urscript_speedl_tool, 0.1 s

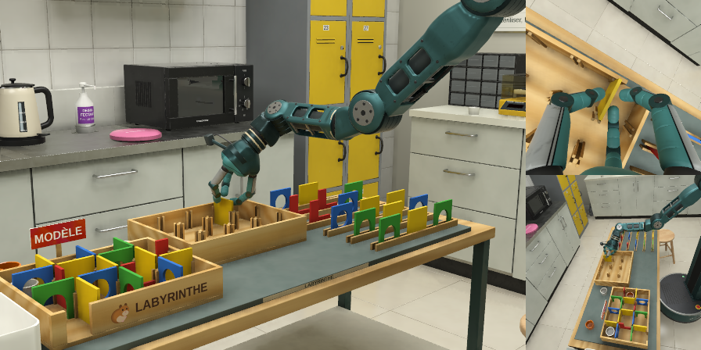R -91 392 1621, -36 87 33, 73 4 68, 25, tips 0 -23 152, 17 10 151, -17 10 151. Base. Camera 486, 0 20 98, 100 0 0

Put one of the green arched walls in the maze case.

speedl(in_tool([0.062, 0.074, -0.137, -0.16, 0.02, 0.29]), a=5)
rq_move(197)
set_thumb([0.000, 0.008, 0.011])
set_index([0.000, 0.000, 0.000])
set_middle([0.000, 0.000, 0.000])
set_base([0.000, 0.000, 0.00])
